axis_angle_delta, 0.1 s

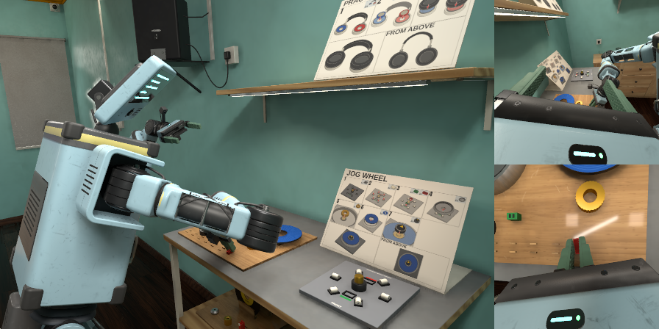R 405 -144 31, 52 12 -85, 22 -98 0, 11. L 409 103 418, 19 -98 -7, -92 -15 -36, 110. Base. Camera -220 -1069 538, 60 78 -19, 78 -62 -5

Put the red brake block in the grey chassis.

right position: 0.0 0.0 0.3; gripper: 0.0
left rotation: 0.17 -0.97 0.18 0.1
base: 0.0 0.0 0.0
